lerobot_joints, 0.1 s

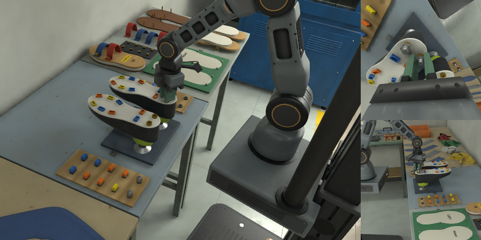R joints -9 16 121 0 43 -59, 432 57 171, -1 0 -100, -92 38 1, 17. Torso joints 546. Base. Camera -41 811 830, 36 -67 -65, -83 -55 10
{"j1.pos": -8.8, "j2.pos": 16.1, "j3.pos": 121.1, "j4.pos": -0.2, "j5.pos": 43.3, "j6.pos": -58.7, "grip.pos": 18, "t1.pos": 546.1, "forward.pos": 0.0, "left.pos": 0.0, "turn_left.pos": 0.0}

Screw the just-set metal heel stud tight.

{"j1.pos": -8.6, "j2.pos": 16.1, "j3.pos": 121.1, "j4.pos": 0.2, "j5.pos": 43.5, "j6.pos": -31.5, "grip.pos": 0, "t1.pos": 546.1, "forward.pos": 0.0, "left.pos": 0.0, "turn_left.pos": 0.0}
